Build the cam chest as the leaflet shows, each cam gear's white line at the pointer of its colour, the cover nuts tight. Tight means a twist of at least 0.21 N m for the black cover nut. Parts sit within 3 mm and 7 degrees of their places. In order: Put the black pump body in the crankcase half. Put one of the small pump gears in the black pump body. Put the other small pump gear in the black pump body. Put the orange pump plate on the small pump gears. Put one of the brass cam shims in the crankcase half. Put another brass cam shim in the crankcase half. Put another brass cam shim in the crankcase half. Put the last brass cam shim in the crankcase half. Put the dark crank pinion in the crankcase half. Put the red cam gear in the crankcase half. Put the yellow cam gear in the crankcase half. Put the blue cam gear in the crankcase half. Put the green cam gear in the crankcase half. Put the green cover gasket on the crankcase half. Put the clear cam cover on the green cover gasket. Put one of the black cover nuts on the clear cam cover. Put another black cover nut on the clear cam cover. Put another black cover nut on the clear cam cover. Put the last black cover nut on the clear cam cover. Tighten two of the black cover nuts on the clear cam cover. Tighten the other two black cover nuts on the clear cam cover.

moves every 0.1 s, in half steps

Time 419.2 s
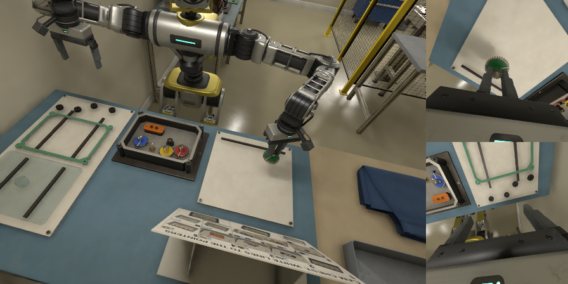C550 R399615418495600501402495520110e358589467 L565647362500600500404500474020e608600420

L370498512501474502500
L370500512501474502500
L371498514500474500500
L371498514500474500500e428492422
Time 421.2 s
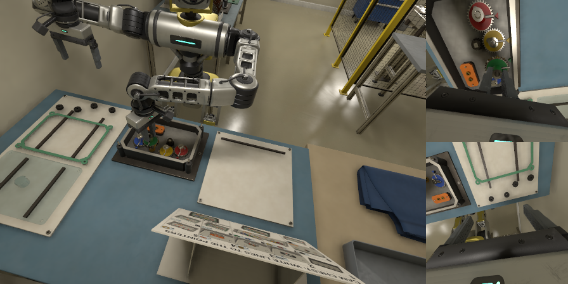C550 R399615418495600501402495520110e358589467 L460654373500600500444500417020e532599380

hold
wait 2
L499508498
L499518498
L500530500
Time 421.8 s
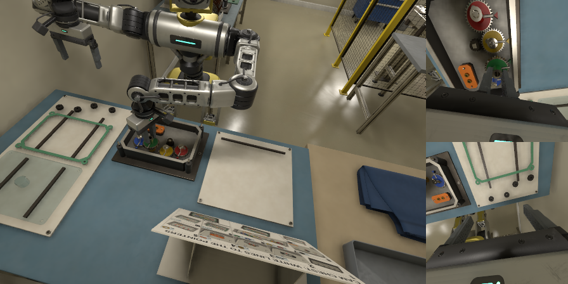C550 R399615418495600501402495520110e358589467 L460656373500600500444500417020e532600380

L500536500
L500538500
L500532500
L500518500
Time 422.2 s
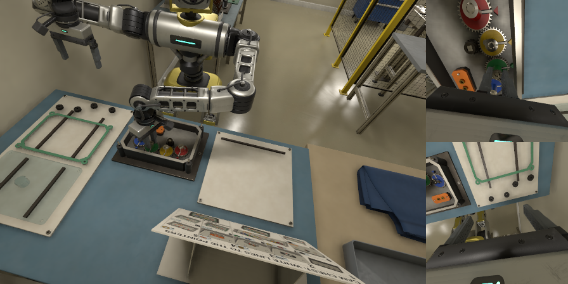C550 R399615418495600501402495520110e358589467 L460664373500600500444500417020e532605380

hold
L500500500
hold
R501500497500500500488 L500502500500500500515
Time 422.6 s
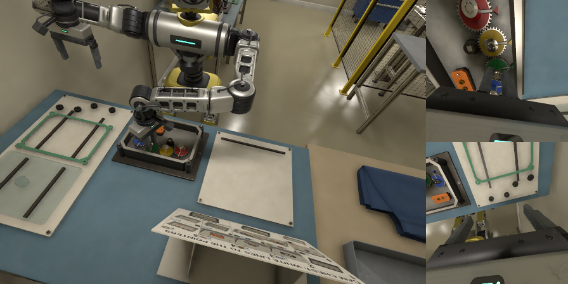C550 R399615418495600501402495520110e358589467 L460664373500600500444500417020e532605380

R506500483 L500500500500500500508
R514500463499500498464 L500498500
R521500437 L500482500
R529502417499500496469 L502460499
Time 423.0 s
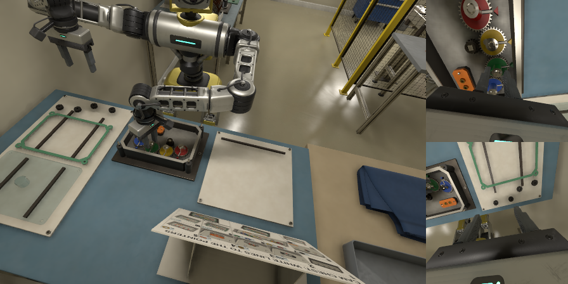C550 R401615410496600501402496520072e359586461 L460662373500600500444500417028e532604380

R534510404499498496500 L510434498
R536522401499498496484 L523416500
R529544417499500496500 L553416499e557454498
R522564438499500496500 L585430498e584458501
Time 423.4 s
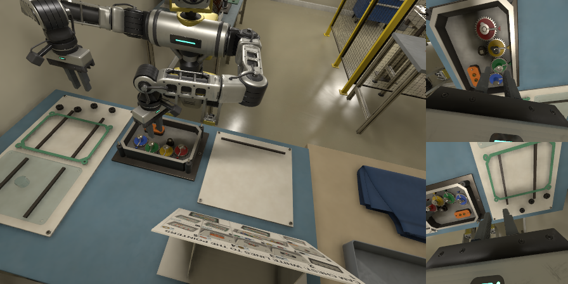C550 R409622389499600501402499520026e364582445 L468645372500600500444500417028e538596380

R513574465 L608456498
R507578485 L619482498
R500576496 L623494499
R500574500497500499503 L625500498
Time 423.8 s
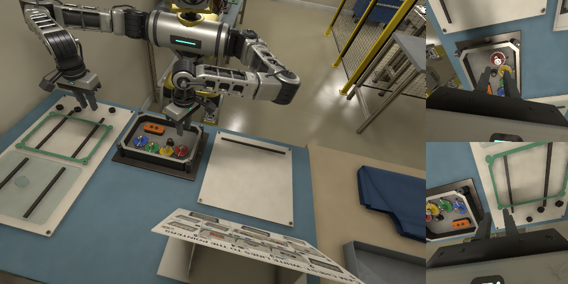C550 R410638386500600500402500519026e365588441 L493640372500600500444500417028e561594383

R500574500e496520501 L625502498
R500574500500500500495 L625502498
R500574500 L625502496
R500574500 L625502496e597506570
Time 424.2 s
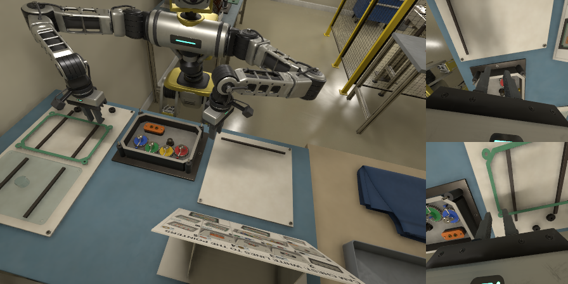C550 R410654386500600500402500519024e364593441 L520640371500600500444500417028e585597394

R498572501 L625502498e586502577
R498568501 L621500499e577504580
R501556502 L610500497e562510573
R500538500 L595500496e548506565
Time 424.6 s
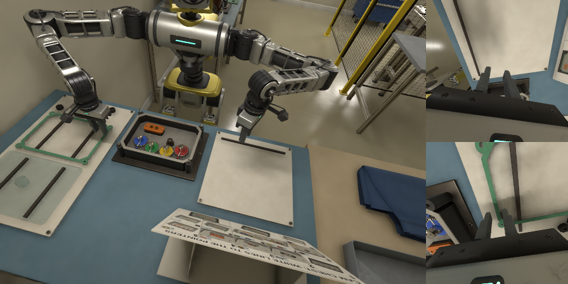C550 R410666386500600500402500519024e364597440 L542640371500600500444500417028e602598410

R500520500 L572500499
R500510500 L547500500
L523500498
hold
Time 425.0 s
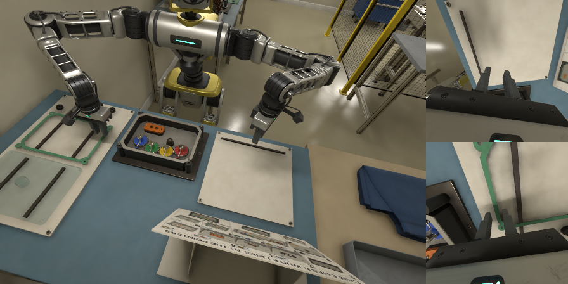C550 R410669386500600500402500519024e364598440 L554641370500600500444500417028e606598418

L500500500
hold
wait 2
R500518500
R502534499
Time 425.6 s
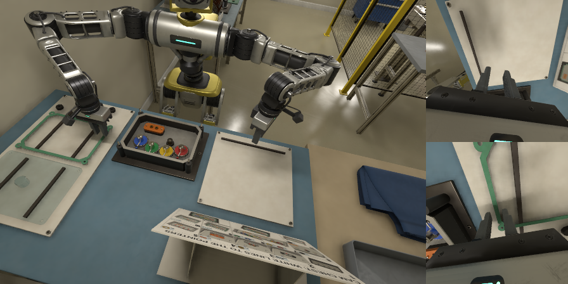C550 R410670386500600500402500519024e364599439 L554640370500600500444500417028e606598418

R502530499
R500514500
hold
hold
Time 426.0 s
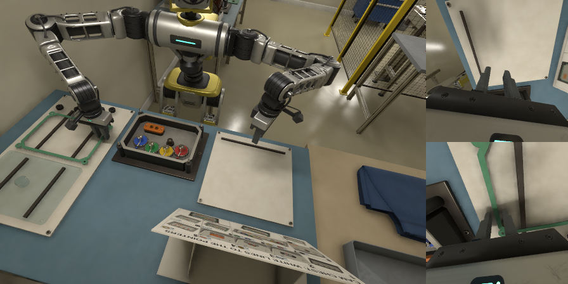C550 R410675386500600500402500519024e365600439 L554640370500600500444500417028e606598418

R500500500500500500484
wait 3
R500500500500500500497
hold
hold
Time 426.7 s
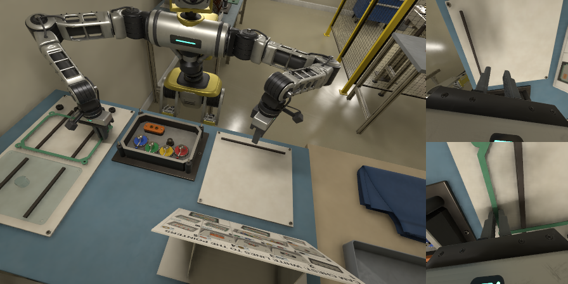C550 R410675386500600500402500519009e365600439 L554641370500600500444500417028e606598418

R500482500
R502462499
R508438499
R519422499
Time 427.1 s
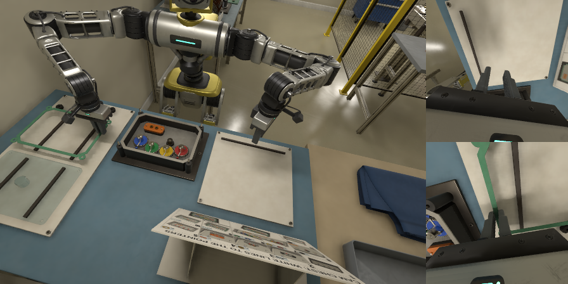C550 R411665386500600500402500520009e364598439 L554640370500600500444500417028e606598418

R549416499e513464478
R581424499e531456452
R608450498
R623478499
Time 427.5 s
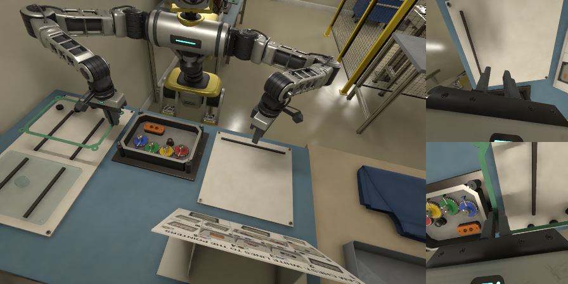C550 R426652385500600500402500519009e370590430 L554641370500600500444500417028e606598418

R630494498
R630498498
R630500500e593488422
R632500498e602488430
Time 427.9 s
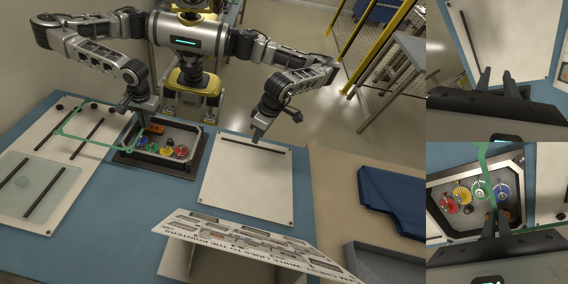C550 R458651385500600500402500519009e388588412 L554640370500600500444500417028e606598418

R632500498
R630500498
R626500500
R621500497
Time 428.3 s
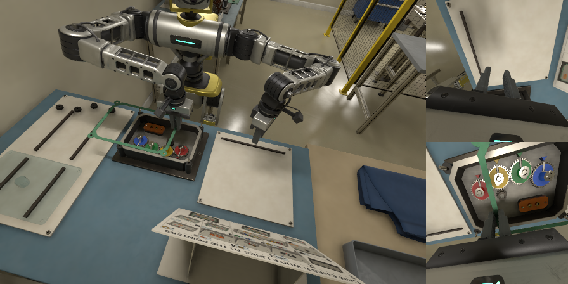C550 R485651385500600500402499519009e412587401 L554640370500600500444500417028e606598418

R606504497
R587506497
R557508498
R533510498
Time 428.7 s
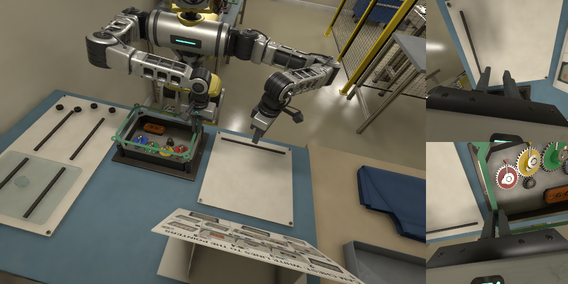C550 R501652385500600500402499519009e430589398 L554641370500600500444500417028e606598418

R516508498499502498500
R506504498
R502502499
hold
R500500500
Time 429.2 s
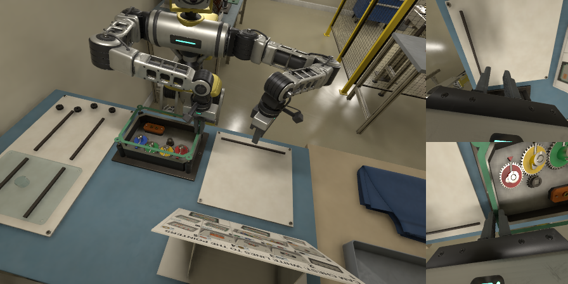C550 R503654385500600500402500520009e432590398 L554640370500600500444500417028e606598418

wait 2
R498504501
R498510501
R500512500
R500510500
